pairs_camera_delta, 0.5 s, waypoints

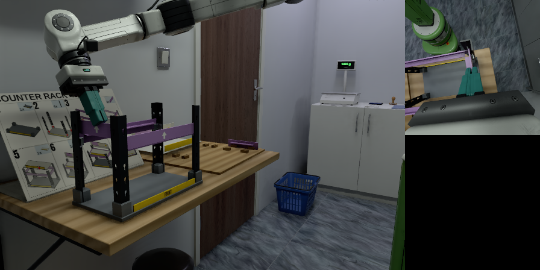R -230 -36 723, 41 90 -11, -56 15 -82, 2. Base. Camera 318, 0 -98 -18

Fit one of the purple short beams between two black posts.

position x=-4 y=+8 z=-5 rotation rx=+0.0 ry=+0.1 rz=+0.0 grip=-2 | base forward=+0 left=+0 turn_left=+0.0
